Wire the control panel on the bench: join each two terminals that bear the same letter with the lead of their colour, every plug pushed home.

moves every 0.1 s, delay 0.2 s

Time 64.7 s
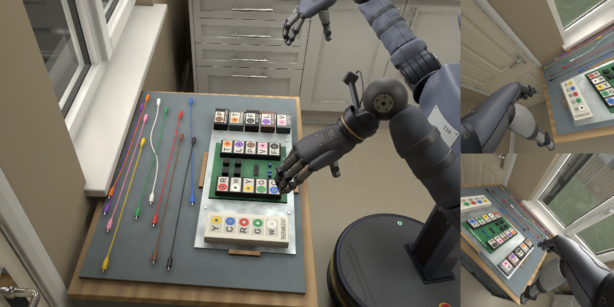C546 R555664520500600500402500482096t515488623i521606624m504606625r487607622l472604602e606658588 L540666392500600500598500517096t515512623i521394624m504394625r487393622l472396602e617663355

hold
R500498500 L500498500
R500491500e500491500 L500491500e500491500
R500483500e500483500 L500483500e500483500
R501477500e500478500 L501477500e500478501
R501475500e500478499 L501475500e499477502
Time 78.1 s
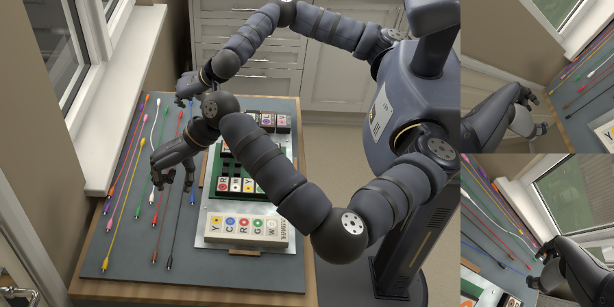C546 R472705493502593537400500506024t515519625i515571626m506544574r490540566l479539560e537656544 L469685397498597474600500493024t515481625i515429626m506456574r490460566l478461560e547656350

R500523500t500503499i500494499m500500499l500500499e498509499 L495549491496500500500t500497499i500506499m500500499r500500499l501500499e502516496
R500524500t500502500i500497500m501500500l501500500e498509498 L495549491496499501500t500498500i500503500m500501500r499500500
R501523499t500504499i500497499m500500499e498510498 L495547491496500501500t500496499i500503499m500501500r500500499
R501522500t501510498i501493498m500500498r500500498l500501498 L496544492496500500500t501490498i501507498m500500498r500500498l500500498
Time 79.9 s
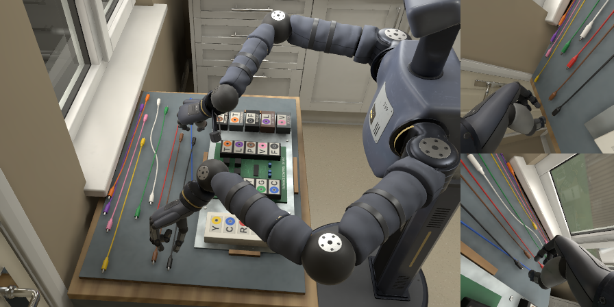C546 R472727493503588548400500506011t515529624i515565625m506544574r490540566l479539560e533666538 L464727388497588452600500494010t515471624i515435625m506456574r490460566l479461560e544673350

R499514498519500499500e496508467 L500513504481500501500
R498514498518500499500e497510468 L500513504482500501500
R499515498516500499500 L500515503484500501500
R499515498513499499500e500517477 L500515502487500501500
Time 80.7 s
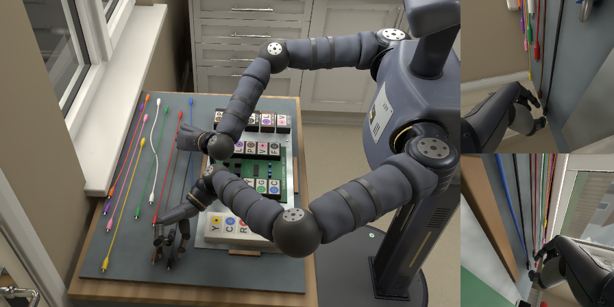C546 R471738492505556583400500506011t515529624i515565625m506544574r490540566l479539560e531677514 L464738389495556418600500494011t515472624i515435625m506456574r490460566l479461560e533679366

R501511500e502512502 L501511500
R500512501t501504500i500497500e501512502 L500512499t501497500i500504500
R499512501t502504500i501495500 L499512499t502496500i501505500
Rt502504500 Li501506500
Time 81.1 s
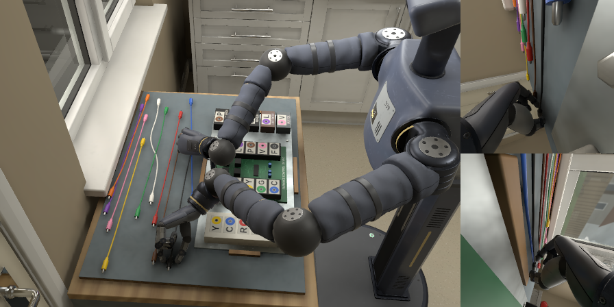C546 R471741493504555583400498506011t514529624i515566625m506544574r490540566l479539560e532683514 L464741389494556417600502494011t514471624i515434625m506456574r490460566l479461560e533680368

Rt502505500i501494500 Lt502495500i501507499
Rt502505500i501493500 Li501508499
Rt502506500i501492500 Lt501495500i501509499
Rt502506500i502490499 Lt502494500
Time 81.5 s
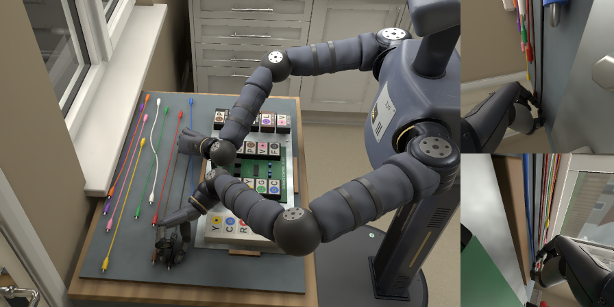C546 R471741492503555583400497506008t513531625i515565626m506544574r490540566l479539560e532684514 L464741390493555417600503494008t513469624i515435626m506456574r490460566l479461560e533681368

R499513502t502506500i502488499 Li502510499
Rt502507499i502487498 Lt501494500i501510499
Rt501504499i502486497 Lt501494500i501511499
Rt502504499i502489498 Lt501497499i501509498
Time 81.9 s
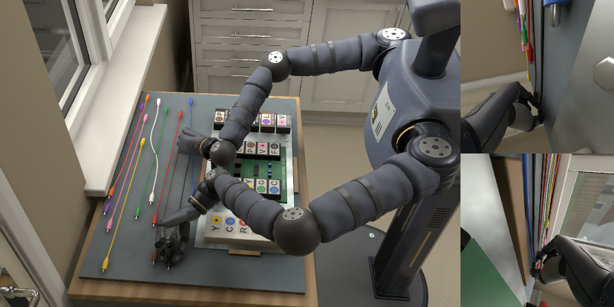C546 R471741492503555584400497506003t514536625i515562628m506544574r490540566l479539560e532684514 L464741390493555417600503494003t514465625i515438627m506456574r490460566l479461560e533681368

Rt502509498i503484496m500500499r500500499l500500499 Lt502493497i502513496m500500499r500500499l500500499
Rt503515495i504479493m500500497r500500497l500500497 L500513499t503487495i503518494m500500497r500500497l500500497
Rt503519494i504476492l501500497 Lt503483494i504520492l501500497
R501512501m500500497r500500497 L501512499m500500497r500500497
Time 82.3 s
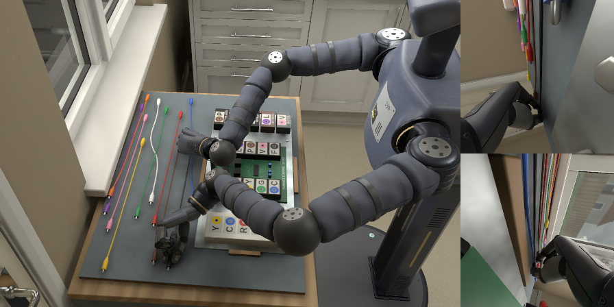C546 R471741492503555584400497506000t513537625i515560627m506544574r490540566l479539560e532684514 L464741390493555417600503494000t513464625i515441627m506456574r490460566l479461559e533681368

R501507501m500500497r500500497l501501497 L501507499m500500497r500500497l501499498
R500501501m500500497e500502506 L501502498m500500497l501500498
R500496501i504475492m500500497r500500497l500500498 L501497499t502486495m500500497r500500497l500500498
R501491501m500500497r500500497l500500498 L501493499m500500497l500500498
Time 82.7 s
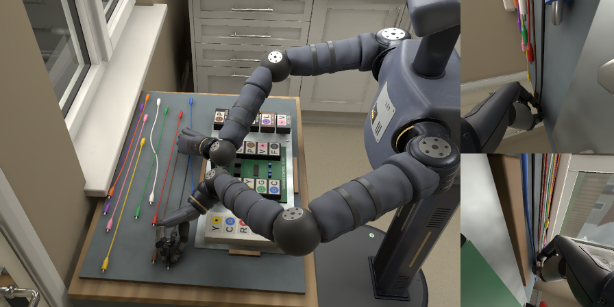C546 R471741492503555583400498506000t511541624i515561628m506544570r490540562l479539556e532684514 L464741390493555417600503494000t514461624i516440627m506456570r490460562l479460556e533681368

R501491501t505514495i504479493m500500497l500500498 L502493500m500500497r500499497l500500498
Rt504512496i502485495m500500497r500501497l500501498 Lt503490497i500515495m500500497l500499498
Rt504512497i501488496m500501498r500501498 Lt503493498i499510497m500500497
Rr500502499 L499500499m500500499r499499499l500499499
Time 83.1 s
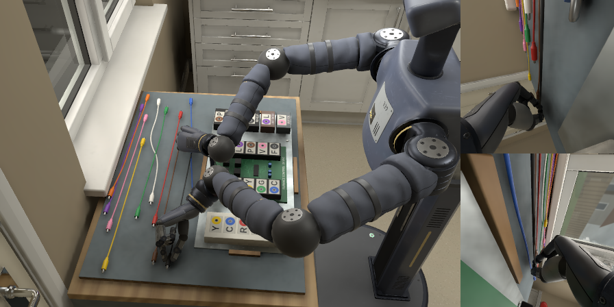C546 R471738493505556583400500506000t512536625i517556627m506544566r490540559l479540553e532683517 L464738389495556417600500494000t514462624i518442627m506456566r490460559l479460553e533679367

Rt504513497i502487496 Lt502491497r499498500
Rt503512497m500500501 Lm500500501
hold
L500500499
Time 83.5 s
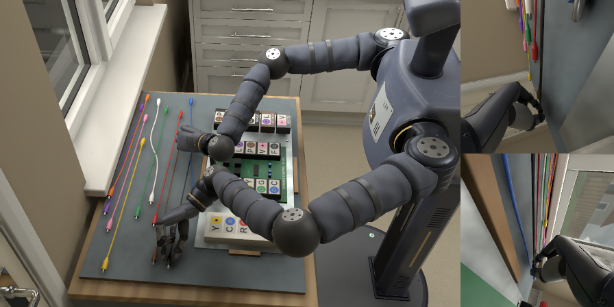C546 R471738493505556583400500506001t513535626i516557627m506545564r490542557l479541552e532683517 L464738389495556417600500494000t515463625i516441627m506456564r490458557l478459552e533679366

hold
Rt501512497r499500501l500500501
hold
hold
R500495499499500500500t501517495i503482494 L500495501501500500500t501487496i502514496l500500501
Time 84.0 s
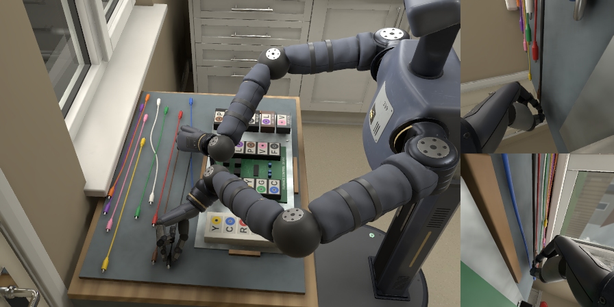C546 R471738493505556583400500506001t513535626i516556627m506545565r490542557l478541552e532683516 L464738389495556417600500494000t515463625i516441627m506456565r490457558l478459552e533679366

R500488498497500500500t502519494i504480493m500500499r500500499l500501499 L501488502503500499500t501485495i502516495r500500499l500499500
R501479498494500500500r500501498 L502479505506500499500t501484495i503517494m500499499
R502471498491501501500t504519494i500482493m500500498l500501498 L504472509509500499500l500499499
R504467499487501501500t508516495i494487495 L507467513512500499500r500500499
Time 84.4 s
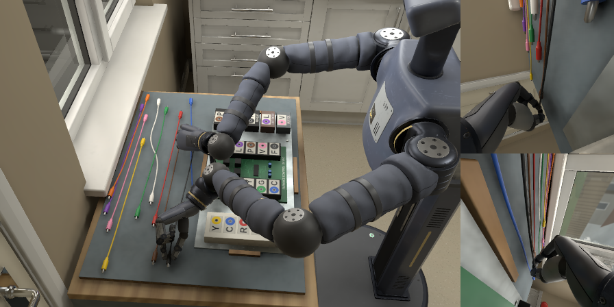C546 R471736492505557582400500506000t510535626i519554627m506545565r490542558l478541553e531681517 L464736390495558419600500494000t515463624i516442627m506456565r490457558l478459552e534677365

R506466502484500501500t511511497i495490496l501500500e501479529 L510465516515500499500
R508466504483500501500t514514497i500485494 L512465518517500499500
R509465505482500501500t515517496i502483493 L513466519518501498500
R509467506481500501500t514516496i501485494 L514467519519501498500e509486488
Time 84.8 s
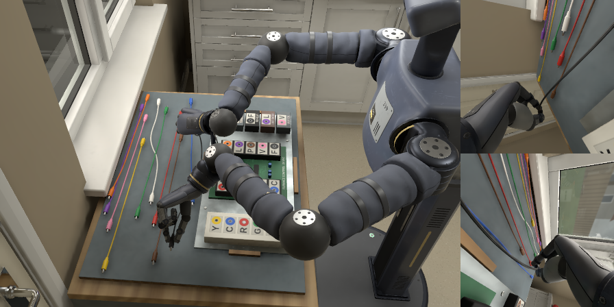C546 R472723491504571570400500506000t501540623i518551626m506545563r490543556l478542551e531673527 L467723395496571430600499494000t514463625i517442627m506455564r490457557l478458551e536672361

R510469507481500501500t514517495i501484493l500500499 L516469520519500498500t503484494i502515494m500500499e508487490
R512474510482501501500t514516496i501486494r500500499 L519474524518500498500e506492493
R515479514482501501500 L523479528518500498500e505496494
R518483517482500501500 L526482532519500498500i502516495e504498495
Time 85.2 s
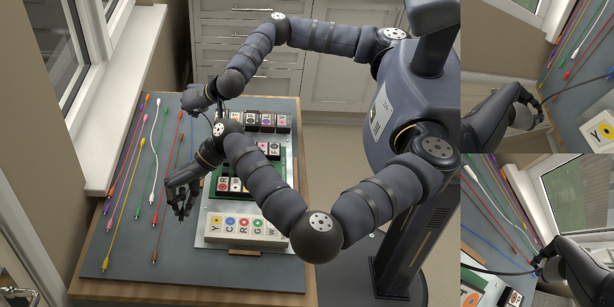C546 R476709493503588547400500506000t503541623i522550626m506545563r490543556l478542551e534668542 L473709404497588453600499492000t514463625i517442627m506455563r490457557l478458551e540666356

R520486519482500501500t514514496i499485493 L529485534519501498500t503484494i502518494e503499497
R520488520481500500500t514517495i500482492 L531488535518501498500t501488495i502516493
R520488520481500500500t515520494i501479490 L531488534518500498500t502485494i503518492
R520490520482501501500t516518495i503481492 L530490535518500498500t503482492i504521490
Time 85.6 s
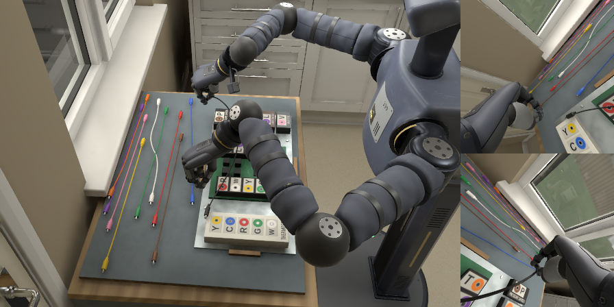C546 R484702499501598522400499506000t502542622i519551626m506545563r490543556l478542550e542669559 L484701419499598479600499491000t515457623i517448625m506455563r490457557l478458551e542665353

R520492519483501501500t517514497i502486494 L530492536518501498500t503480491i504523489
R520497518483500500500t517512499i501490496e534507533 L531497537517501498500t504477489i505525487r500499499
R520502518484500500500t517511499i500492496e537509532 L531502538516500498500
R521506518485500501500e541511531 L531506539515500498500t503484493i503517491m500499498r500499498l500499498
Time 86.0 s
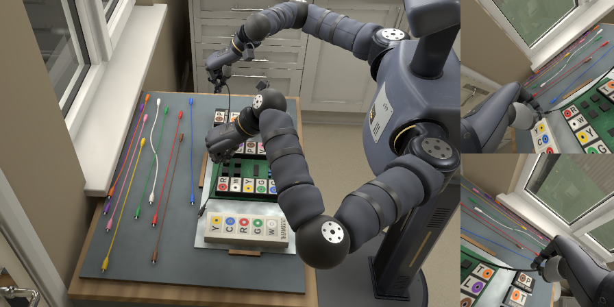C546 R492697506499600494400500507000t499545621i519544623m506545563r490543556l478542550e554674576 L498697436502600506599499490000t514457623i517449625m506455563r490457557l478458551e542667353

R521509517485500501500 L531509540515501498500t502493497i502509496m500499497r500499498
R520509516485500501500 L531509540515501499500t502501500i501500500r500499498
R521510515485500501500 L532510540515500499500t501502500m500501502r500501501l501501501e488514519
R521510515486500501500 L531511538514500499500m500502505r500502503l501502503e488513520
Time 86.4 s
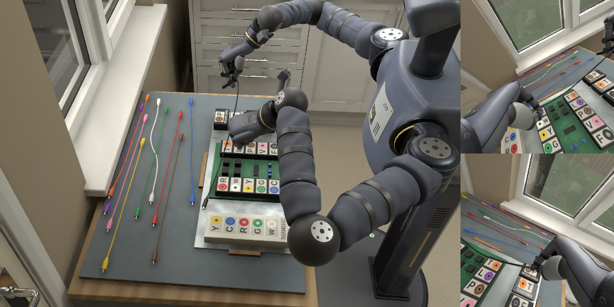C546 R501699513498596471400500507000t505547622i519540621m506545563r490543556l478542550e572678589 L512699454504596529599499489000t514458623i517449625m506454561r490456555l478457550e539671358

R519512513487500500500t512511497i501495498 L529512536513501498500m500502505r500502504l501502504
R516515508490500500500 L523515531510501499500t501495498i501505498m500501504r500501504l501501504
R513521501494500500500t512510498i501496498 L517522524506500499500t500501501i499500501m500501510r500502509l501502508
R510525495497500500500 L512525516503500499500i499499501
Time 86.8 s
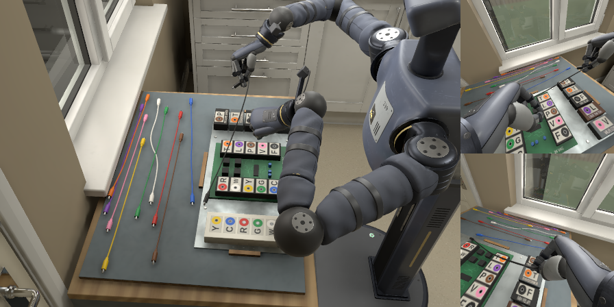C546 R510703519497587452400500507000t504547622i519540621m506545563r490543556l478542550e592678597 L525703471506587548599500488000t514461623i518448625m506456565r490458557l478459552e533678367

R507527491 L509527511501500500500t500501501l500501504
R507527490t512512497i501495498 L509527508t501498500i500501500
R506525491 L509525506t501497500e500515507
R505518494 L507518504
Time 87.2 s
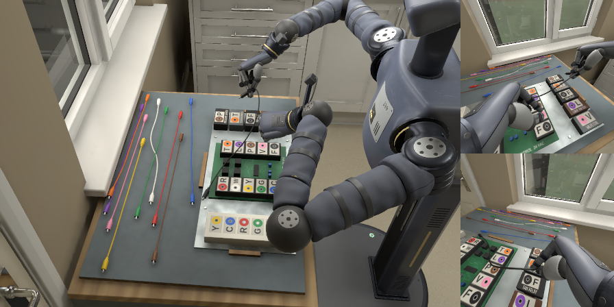C546 R515714517497584446400501507000t504545623i519540621m506545563r490543556l478542550e598679599 L531713480507584553599499488000t514462624i517447626m506457574r490460566l479461560e531687374

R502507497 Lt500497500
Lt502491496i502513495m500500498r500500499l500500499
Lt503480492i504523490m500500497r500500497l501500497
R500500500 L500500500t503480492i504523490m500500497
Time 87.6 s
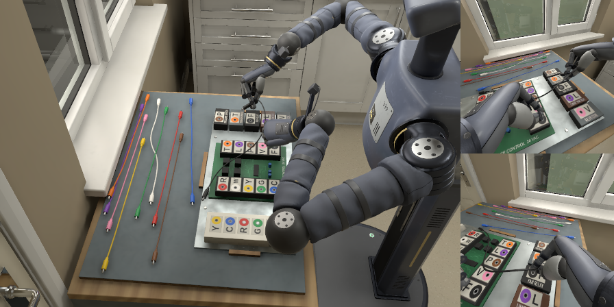C546 R517721515497584446400501507000t503545622i519539621m506545563r490543556l478542550e598682598 L534721482507585553599500488000t515460624i517447626m506457575r490460566l479461560e531692377

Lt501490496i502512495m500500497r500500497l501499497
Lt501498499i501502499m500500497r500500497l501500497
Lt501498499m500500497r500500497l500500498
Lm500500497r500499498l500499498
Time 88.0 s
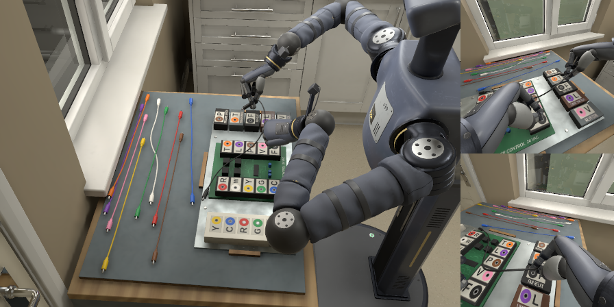C546 R517721515496584447400501507000t503545622i519539621m506545563r490543556l478542550e598682598 L534721482507585553599500488000t514459624i517451625m506457571r490460563l479461557e531692377

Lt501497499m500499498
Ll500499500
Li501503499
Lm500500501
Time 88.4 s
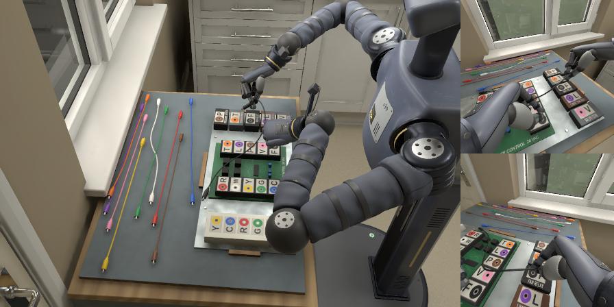C546 R517721515497584447400501507000t503545622i519538621m506545563r490543556l478542550e598682598 L534721482507585553599500488000t514460624i517449625m506456567r490459560l479460554e531692377

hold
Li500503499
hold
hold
